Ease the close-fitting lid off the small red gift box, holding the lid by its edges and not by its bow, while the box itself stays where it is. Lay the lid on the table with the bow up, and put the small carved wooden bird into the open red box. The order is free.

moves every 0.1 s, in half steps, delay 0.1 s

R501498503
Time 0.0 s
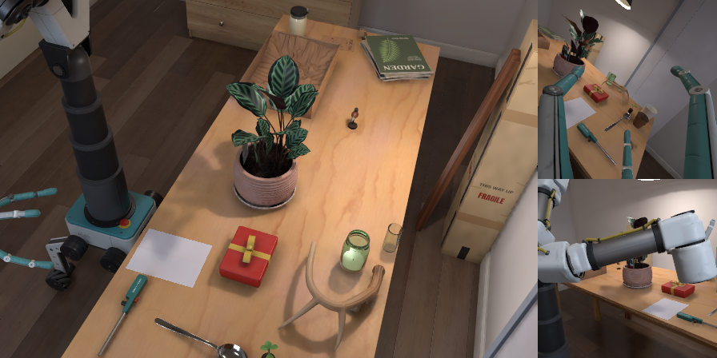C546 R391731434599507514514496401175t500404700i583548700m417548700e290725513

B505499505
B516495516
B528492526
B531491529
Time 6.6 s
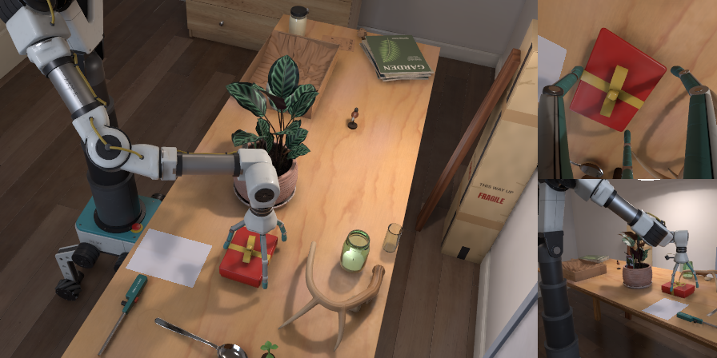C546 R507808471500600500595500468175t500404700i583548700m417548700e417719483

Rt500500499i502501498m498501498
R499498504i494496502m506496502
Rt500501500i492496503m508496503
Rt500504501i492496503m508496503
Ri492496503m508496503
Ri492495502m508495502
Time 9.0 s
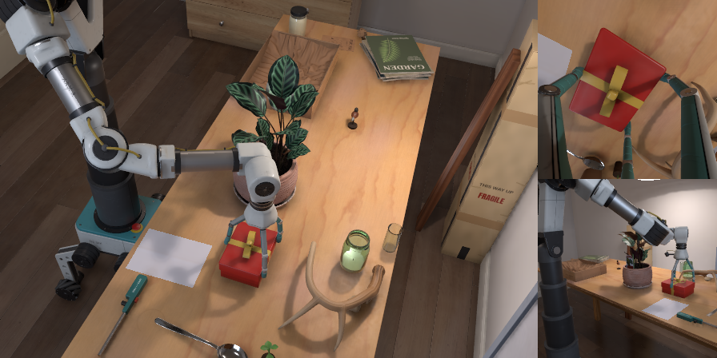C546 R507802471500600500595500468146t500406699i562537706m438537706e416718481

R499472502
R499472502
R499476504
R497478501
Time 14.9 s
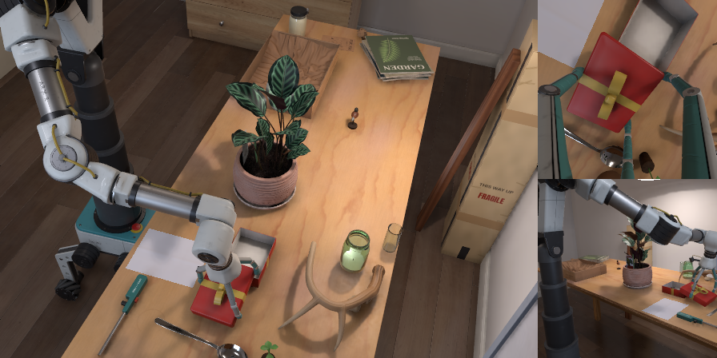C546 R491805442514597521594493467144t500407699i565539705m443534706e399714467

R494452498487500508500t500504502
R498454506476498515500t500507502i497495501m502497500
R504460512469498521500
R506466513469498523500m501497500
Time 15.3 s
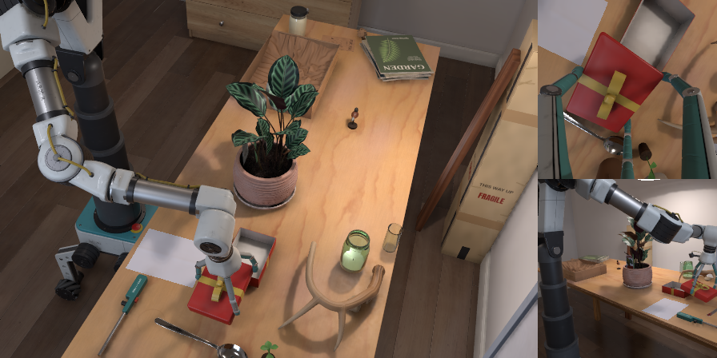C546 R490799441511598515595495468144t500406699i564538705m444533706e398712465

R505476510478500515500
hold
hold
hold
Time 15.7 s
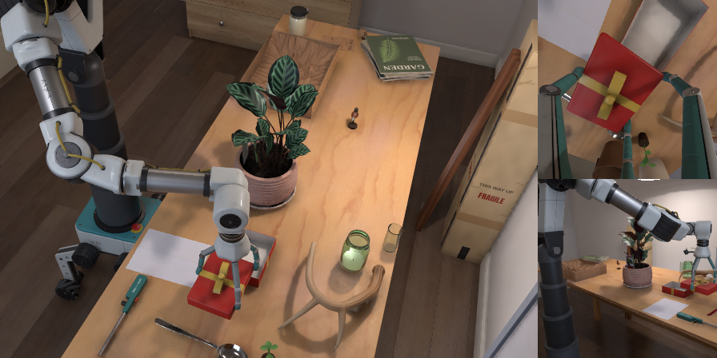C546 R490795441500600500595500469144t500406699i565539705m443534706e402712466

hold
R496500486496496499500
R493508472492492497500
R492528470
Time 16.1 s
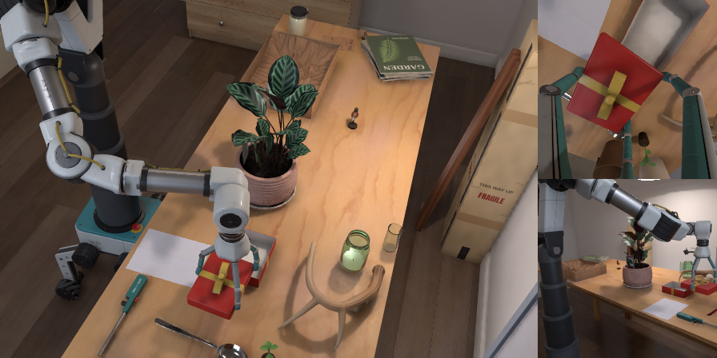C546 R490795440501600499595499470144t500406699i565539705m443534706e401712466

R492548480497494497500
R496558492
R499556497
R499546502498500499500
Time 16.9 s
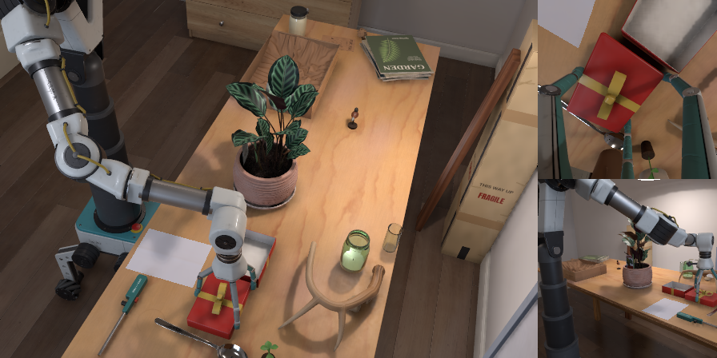C546 R490811435502600497596497473144t500406699i565539705m443534706e404716471

R497502503
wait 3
Rt500501500i498497500m501498500
Rt500499500i500500501m500500501
R495494502i501501500m499501500
R492488504t500499500i502501500m498501500
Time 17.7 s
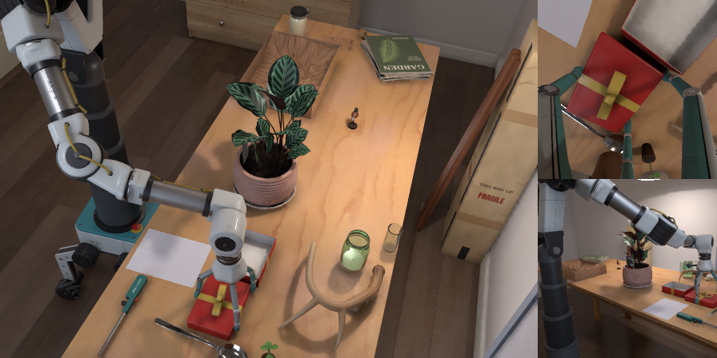C546 R489812435502600497596497473145t500405699i565539705m443534706e404716471

R492470504t500499500i502501500m498501500
R492448504t500498500i503501500m497501500
R494420506e477474469
R488404515503502497500t500500501i507503498m489506498
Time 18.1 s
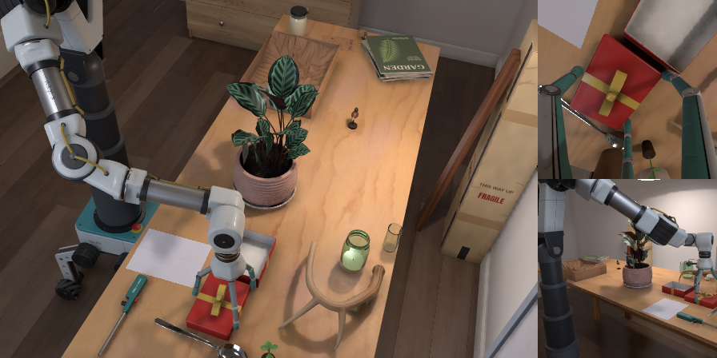C546 R489808435502600497596497473151t500403699i568541705m441536706e402715469

R470410536512508491500i510505497m483509496
R448430564520514484500i511505496m483509495
R428448583528518480500t500501500i508504497m489506496
R421460591529518476500m493503497
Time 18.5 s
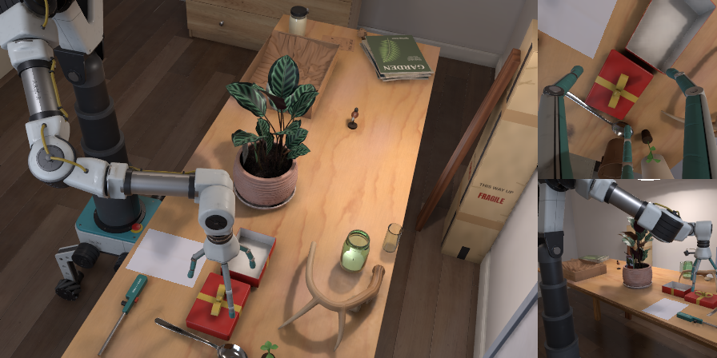C546 R483793443509600503594493467173t500403700i579546701m422545702e384711460

R418466594531518477500i503502499m496502498
R418472596531518477500
R418474596531520477500
R421478593529518476500e379408470
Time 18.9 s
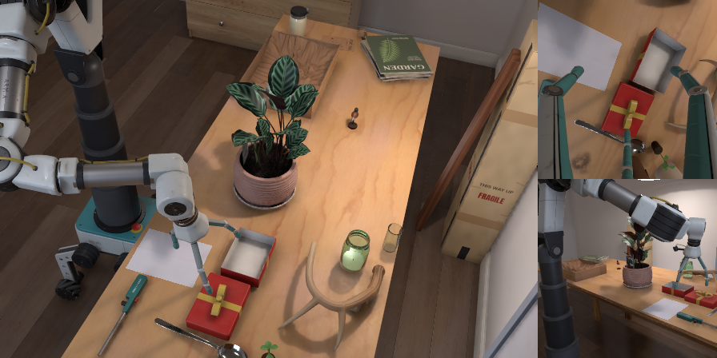C546 R470787460524595519588487455175t500404699i583548700m417548700e359703454

R430482584526516480500e404398473
R441484571523514483500
R448488562520512484500
R451490561520510486500e451440495
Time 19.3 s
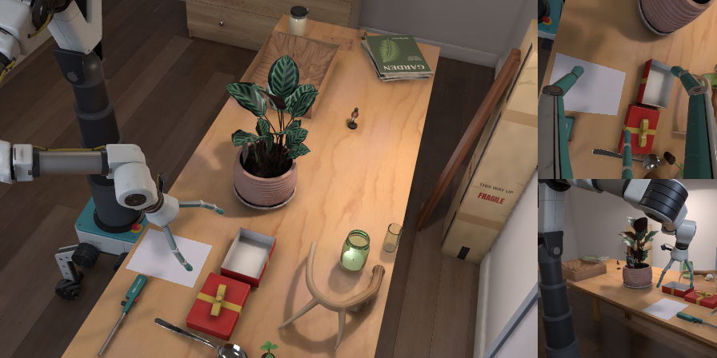C546 R460784473536589528582484445175t500404699i583548700m417548700e347690450

R452492564518510485500e435490517
R451494561517510487500e413538542
R447494560517512487500e400554556
R442494562520512486500e397550565
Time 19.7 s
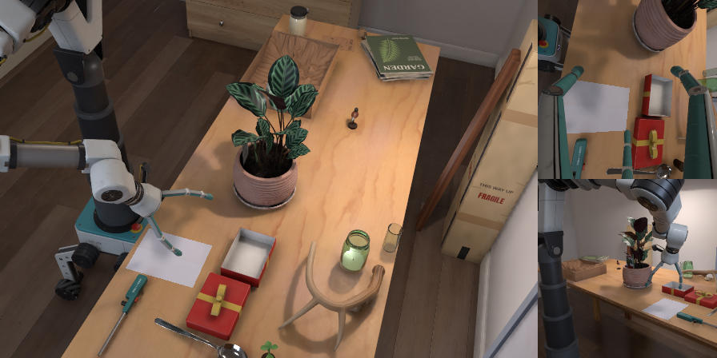C546 R453782484546582535577484438175t500404699i583548700m417548700e335686452

R448494558518512485500e409536561
R466496541
hold
R498498506
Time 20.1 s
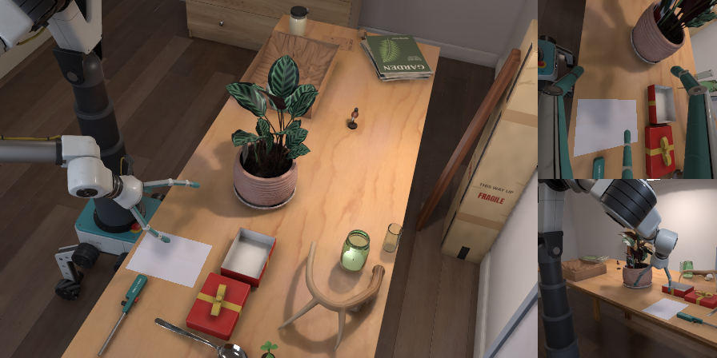C546 R445781493555574540571484431175t500404699i583548700m417548700e320693463

hold
hold
B500501500
B500506499
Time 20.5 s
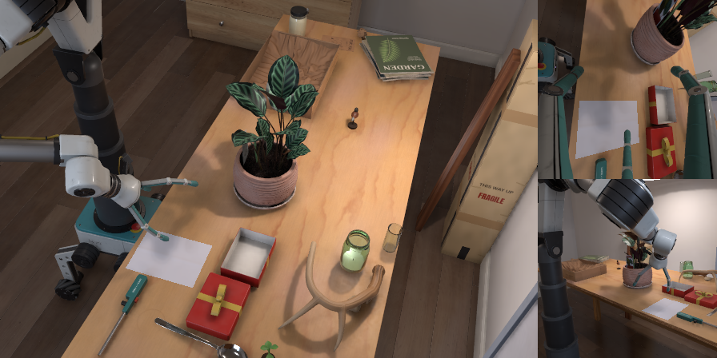C546 R444780494555573540571484431175t500404699i583548700m417548700e319693463

B500515497
B501525494
B501534492
B501541491
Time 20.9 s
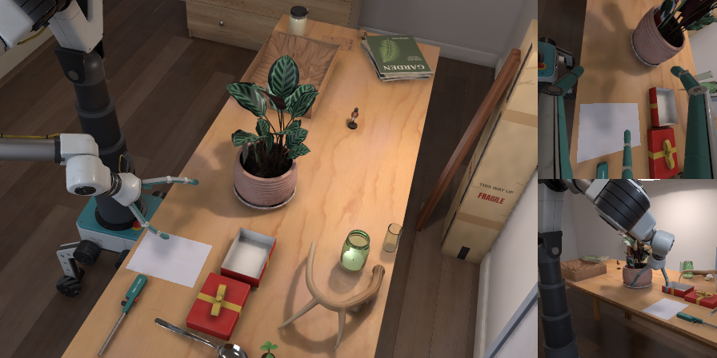C546 R445781499556573540570485430175t500404699i583548700m417548700e319694473

B501548490
B501554488
B501559486
R501500504 B501564485
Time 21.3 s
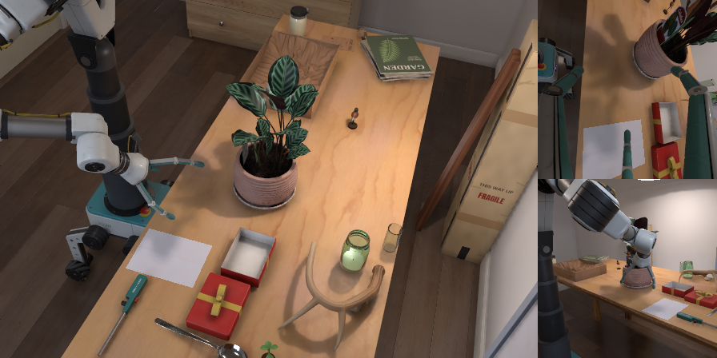C546 R447780515557573538568484429175t500404699i583548700m417548700e321694490

B502567485
B502570484
B502571484
B502572484
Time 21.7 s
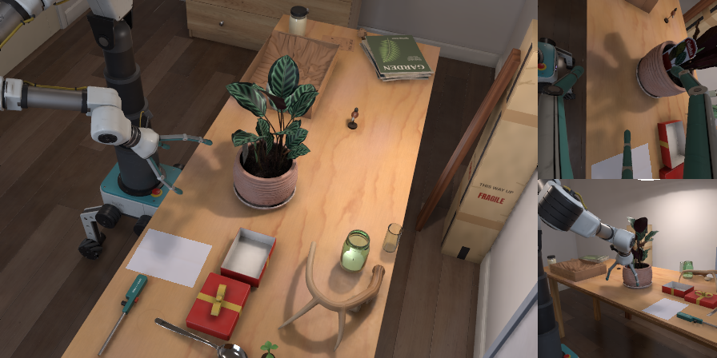C546 R451780540558573535565484425175t500404699i583548700m417548700e324694520

B502571484
B501568484
B501565485
B501561487
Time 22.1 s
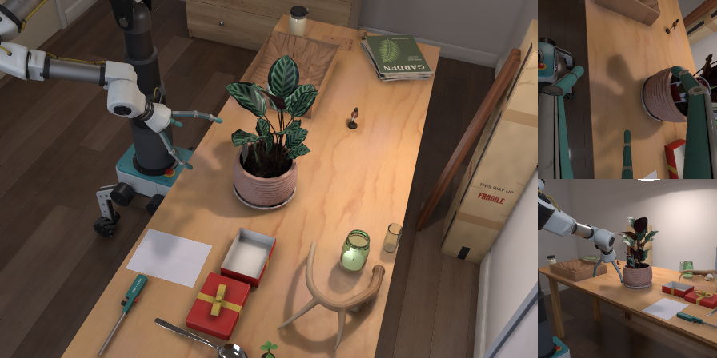C546 R457780565560573532561484423175t500404699i583548700m417548700e328693551

B502555488
B501549489
B501542490
B501534492
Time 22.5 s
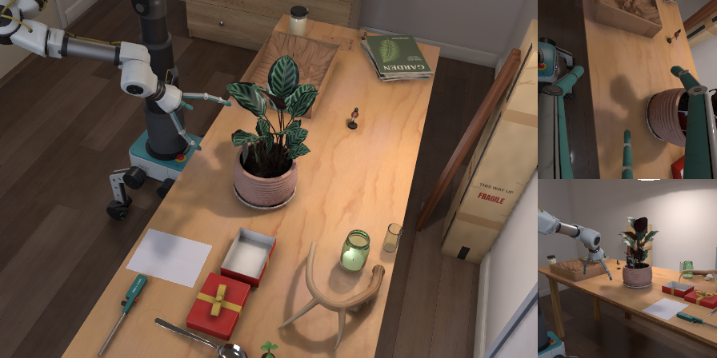C546 R462780586561573530558484420175t500404699i583548700m417548700e333693576

B501526494
B500518496
B500509498
hold
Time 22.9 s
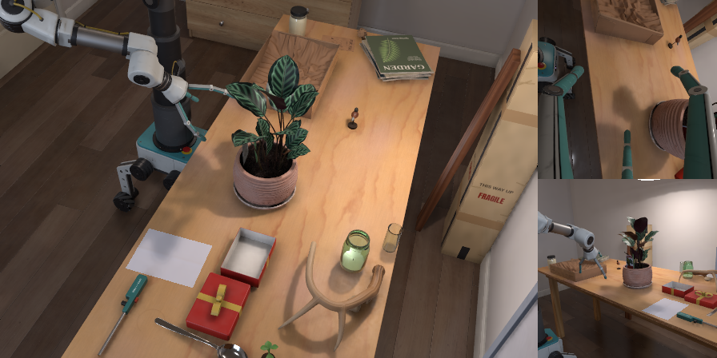C546 R465781595561573529557484419175t500404699i583548700m417548700e336693588

hold
hold
hold
hold
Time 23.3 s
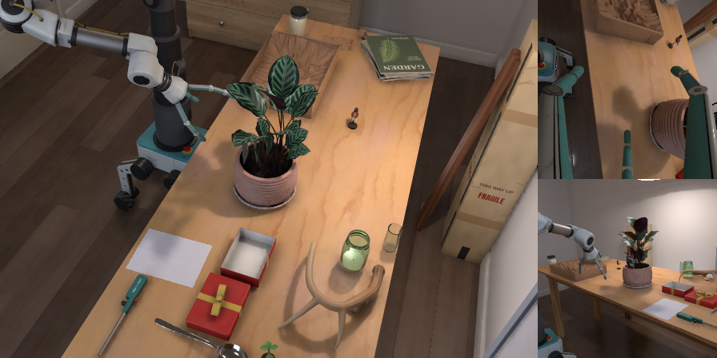C546 R465781595562573529557485419175t500404699i583548700m417548700e336693589

hold
hold
hold
hold
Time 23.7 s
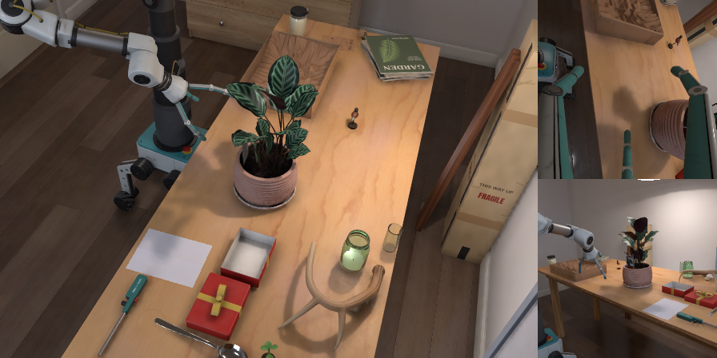C546 R465781595562573529557484419175t500404699i583548700m417548700e336693589

hold
R522498510500506500500t500504500i497498500m503498500
R544500520500510500500t500510500i492495500m508495500
R574500530500518500500t500512500i491495500m510494500
R592500539500522500500t500512500i491495499m510495500
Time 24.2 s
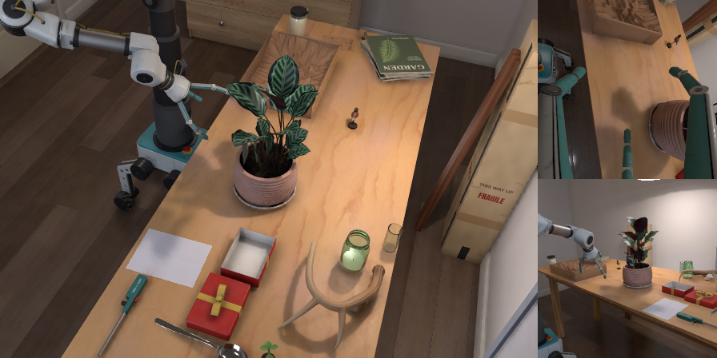C546 R468781596562573527555485418169t500409700i579545700m422545700e338696589

R609498545500526500500t500512500i491495499m510495500
R617498547498528499500t500512500i491495500m510494500
R623500547498530499500t500511500i490494500m510494500
R623500547501530498500t500512500i490494500m510494500
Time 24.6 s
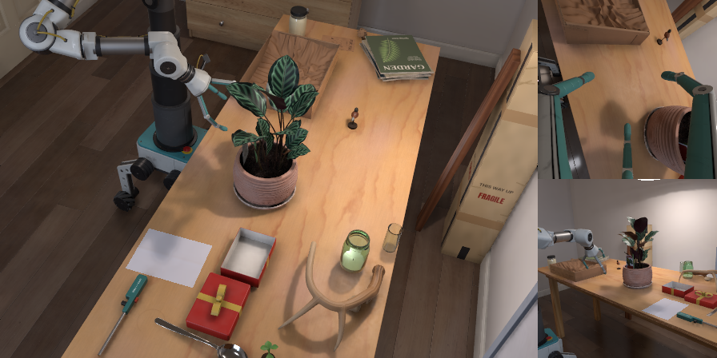C546 R486781602565574518542485411137t500426700i566538699m435537700e348718597

R623500547501530498500t500512500i490494500m510494500
R621500547500530500500t500512500i490494500m510494500
R622502545498530499500t500512500i490494500m510494500
R622502545498530499500t500512500i490494500m510494500
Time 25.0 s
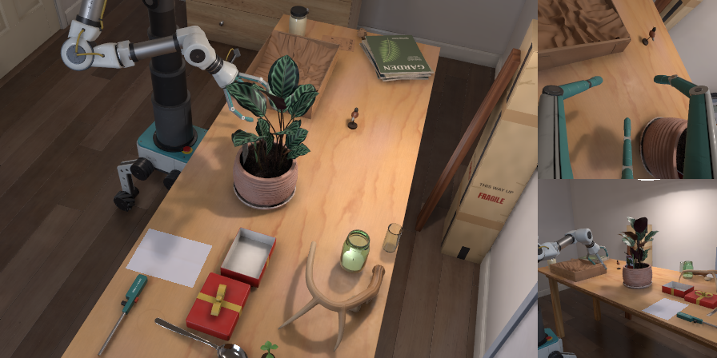C546 R510782610568573505523485404102t500445700i551529700m450529700e375745616

R622502545500528500500t500512500i490494500m510494500
R621502547500528500500t500512500i490494500m510494500
R622502545500528500500t500511500i490494500m510494500
R622504545498528499500t500505500i490495500m505498500
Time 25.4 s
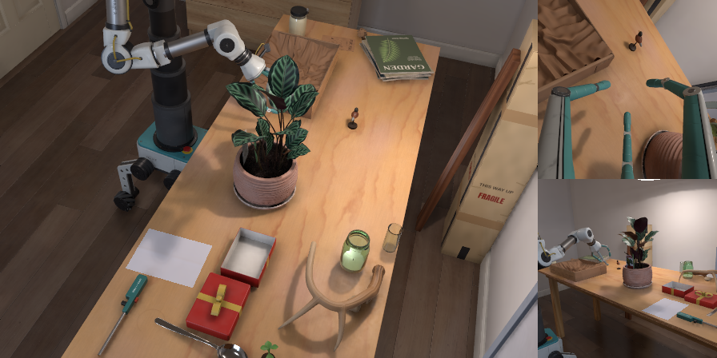C546 R529783616567574494508485401074t500459700i540523699m462522700e393752628

R622504545499526497500t500503500i496498500m505498500
R620504544499526497500m502499500e624492571
R616504543498526499500t500506499i495497499m507496499e620482561
R613504540498524499500t500501500i498499500m502499500
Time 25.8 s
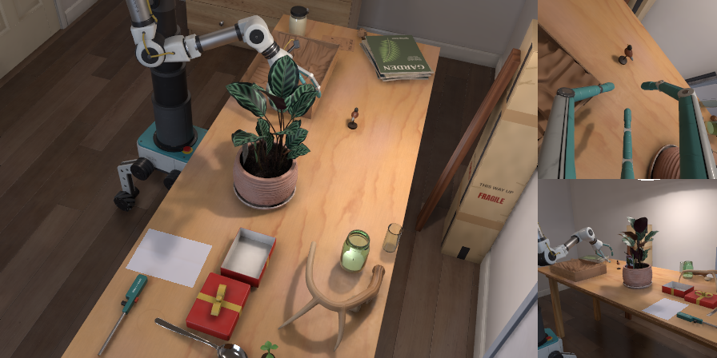C546 R554784623565573482490485402059t500466700i532519700m469518700e422753646

R604504536500522500500t500499500i499499500
R594504535501518498500t500497500
R579504530500516500500m499500500
R565502525498514499500
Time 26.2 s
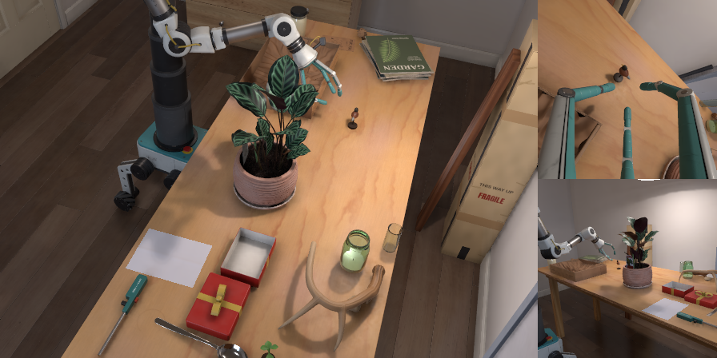C546 R570785628563574474478485404055t500466699i530517699m471517700e436748652

R541500516
R518498509
R503498503
R500496500501500498500
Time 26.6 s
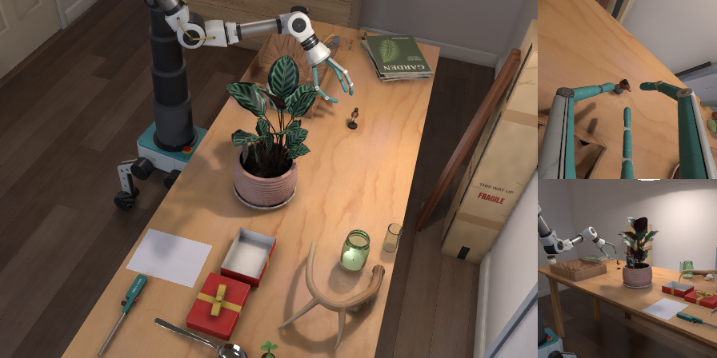C546 R579786631561574470472484405056t500466699i530517699m470517700e445744657

hold
R499500502t500502500i498499500m502499500
R506514500500504500500t500503499i496498499m505497499
R518530498500510500500t500507499i490495498m510494498
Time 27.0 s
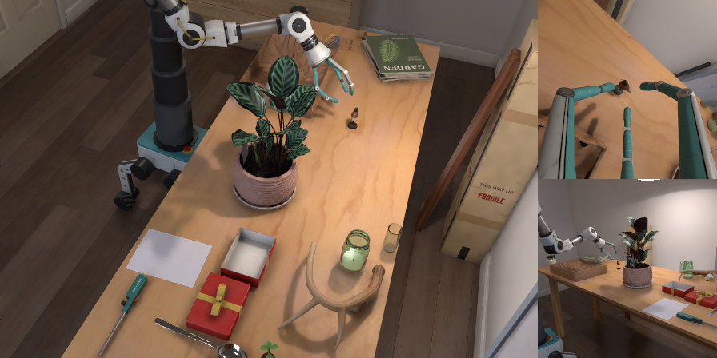C546 R579786631561573470472485405053t500467699i529516699m471517700e445744657

R529544495500514500500t500501500i499500500m501499500
R535554495500516500500t500499501m497502501
R534554493500514500500
R531550490500512500500
